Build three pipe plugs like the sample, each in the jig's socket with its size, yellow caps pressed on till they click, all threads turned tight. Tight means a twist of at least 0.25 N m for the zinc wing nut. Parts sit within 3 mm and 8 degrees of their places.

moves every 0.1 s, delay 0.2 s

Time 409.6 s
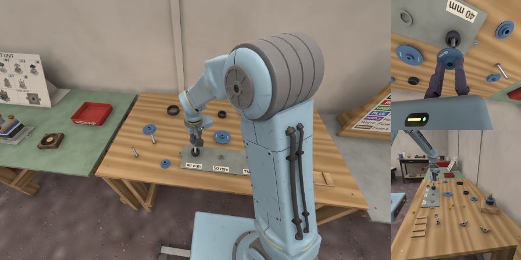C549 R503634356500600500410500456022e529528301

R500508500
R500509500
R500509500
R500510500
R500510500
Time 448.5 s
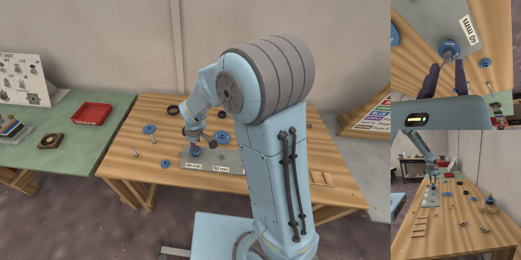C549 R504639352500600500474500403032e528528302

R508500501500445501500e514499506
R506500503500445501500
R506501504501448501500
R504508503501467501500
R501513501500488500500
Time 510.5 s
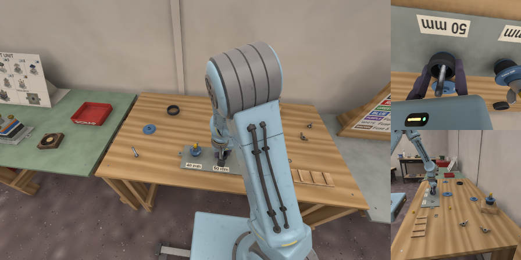C549 R530655351500600500402500481046e523534310

hold
hold
R500500500500500500513
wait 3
R499497500
R497493499
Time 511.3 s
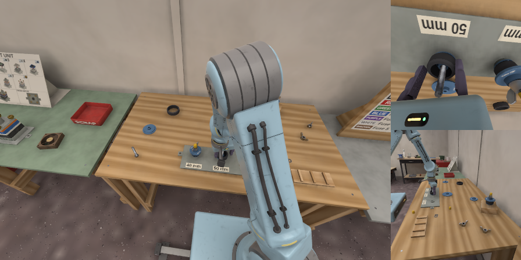C549 R530655351500600500402500481059e523534310

R499486504500500500477
R505478512500501500500
R514480526500503500500
R523490541500505500500
R529499552500507500500
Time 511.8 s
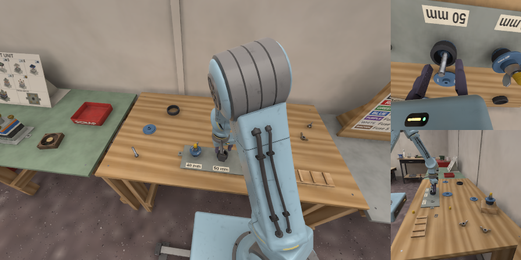C549 R531648355500600500402500482041e523532306

R531501555500507500500
R531501554500507500500e509524536
R531501555501507501500e510526536
R530501554501507501500e514528535
R531500555501507500500
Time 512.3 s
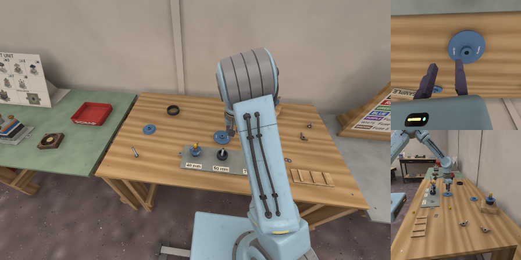C549 R547647383500600499400500494036e528541322

R531501555500507500500
R531500554500506500500
R530501552501506500500
R526501546501506500500
R521503538501505500500
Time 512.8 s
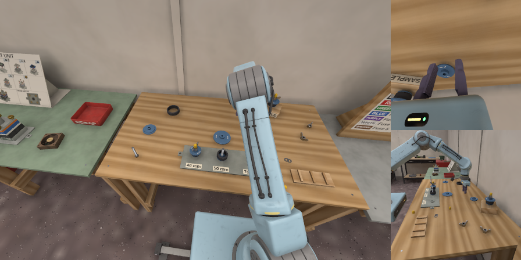C549 R564647412500600499400500506036e538559341

R514509525
R506512512500502501500
R501508504
R501503501501500500500
R500500500
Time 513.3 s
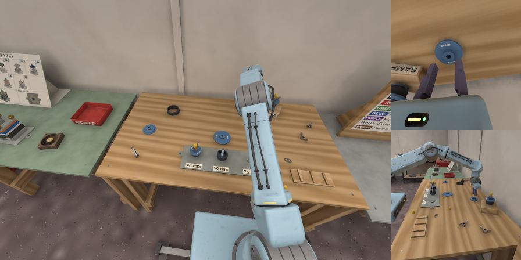C549 R572651426500600499401500513036e549577352

hold
hold
R500501500
R500506500
R500513500
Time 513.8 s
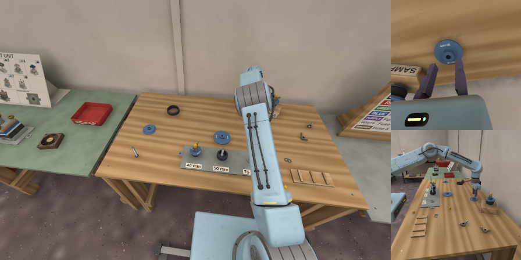C549 R572651426500600500401500513036e549577352

R501514499
R501511500
R500509500
R500507500
R502503499
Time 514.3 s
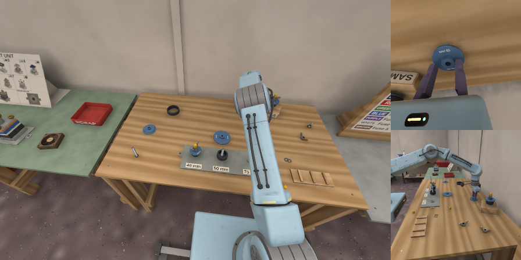C549 R573657426500600500401500513036e549579353

R503501499
R502500500
hold
hold
R500500500499500500464
hold
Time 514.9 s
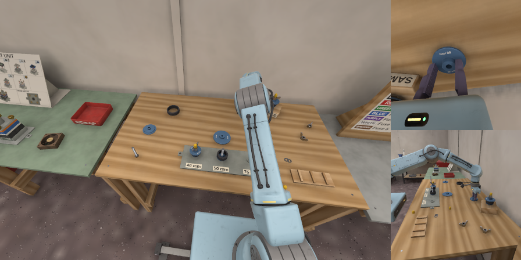C549 R573658426500600500401500513036e549580353

hold
hold
hold
hold
hold
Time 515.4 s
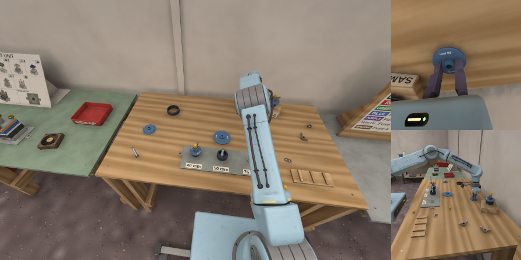C549 R573658426500600500401500513024e550580353

hold
R499492499
R498484496
R490481481501498500500e484472487
R482483466500495500500
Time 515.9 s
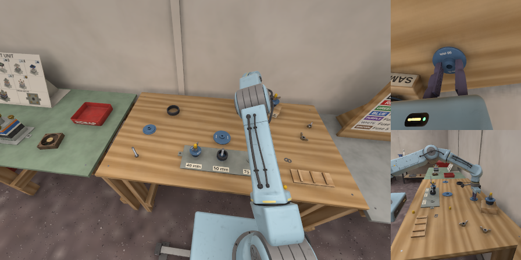C549 R573657426500600499401500513023e549579353

R476483455500493499500
R474485449499493499500
R472485446499493500500
R472485447499493500500
R472485446500492500500
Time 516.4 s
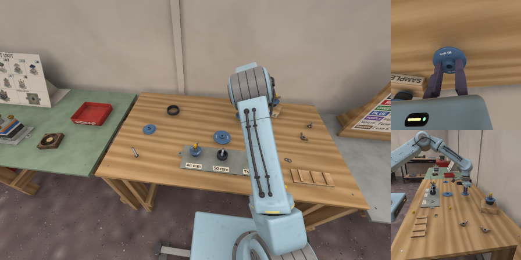C549 R562647405500600500400500503023e537553336

R472485446500492500500e485464459
R473485447499493500500
R472485448499493499500
R474486450499493499500
R476487453499493500500
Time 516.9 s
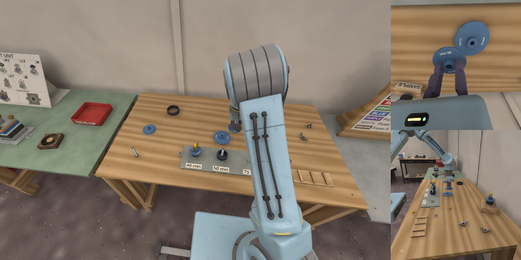C549 R547639376500600500401500490023e530534313

R483490466500495500500
R489493478500497500500
R494497490
R498499497
hold
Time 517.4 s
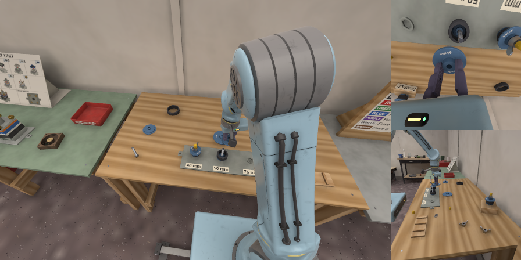C549 R538634358500600500402500481023e530526299

R500500500
hold
R496501495
R492502489
R490505486
R490507486
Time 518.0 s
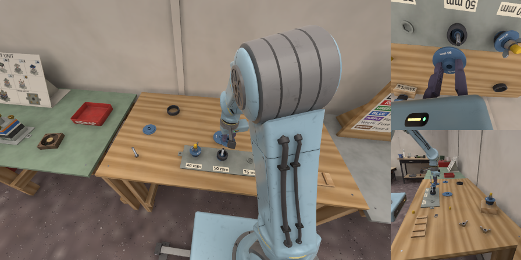C549 R536634356500600500402500481023e530526298

R494508491
R498508497
R500508500
R500508500
R500509500
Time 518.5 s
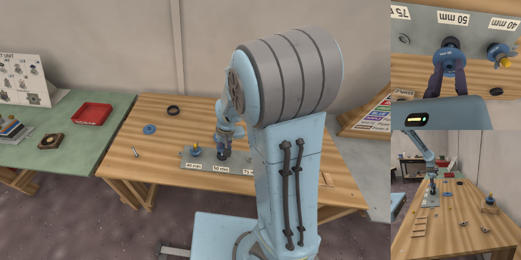C549 R533638351500600500402500481023e529526297

R500510500
R500510500
R500510500
R500510500
R500509500e495505506
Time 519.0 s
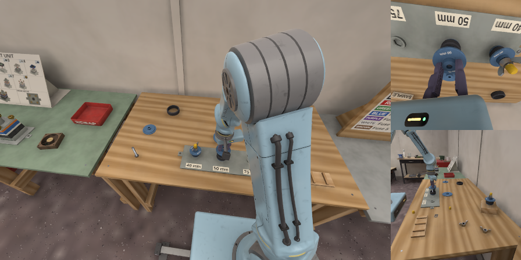C549 R533643351500600500402500481023e527528301

R500510500
R500510500
R501507500
R500504500
R500502500
